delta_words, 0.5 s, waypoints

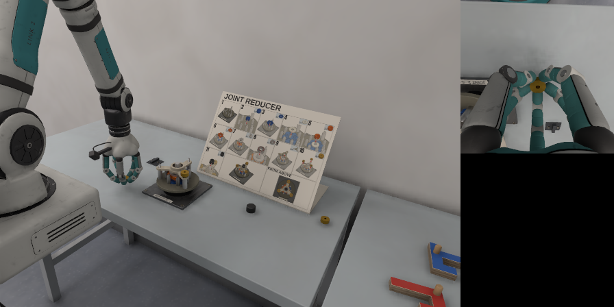R -300 521 869, 0 100 0, -12 0 99, 20, tips 0 -17 145, 17 -6 145, 11 15 145, -10 15 145, -16 -6 145. Base. Camera 565, 2 43 90, 100 -5 0

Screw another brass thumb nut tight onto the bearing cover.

R right 7 up 49 away 2 tipaway 8 ccw 30 tipright 5 close 15t500512493i484507490m491485490r510485490l516507490 B500500500
